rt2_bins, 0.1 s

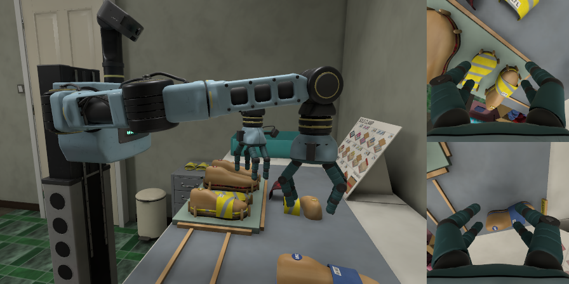R 630 -251 163, 1 0 -100, 97 -25 1, 56, tips 19 -36 131, 19 36 131, -19 36 131, -19 -36 131. L 491 3 144, -2 -2 -100, 57 -82 1, 88, tips 19 53 131, 19 -52 131, -19 -52 132, -19 52 131. Base. Camera 549 -775 366, -21 96 -17, 98 22 0

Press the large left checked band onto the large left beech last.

0 128 128 128 128 128 128 127 128 128 128 128 128 128 128 128 128 128 128 128 140 145 126 129 128 157 50 128 128 128 128 128 128 128 128 128 128 128 128 128 128 128
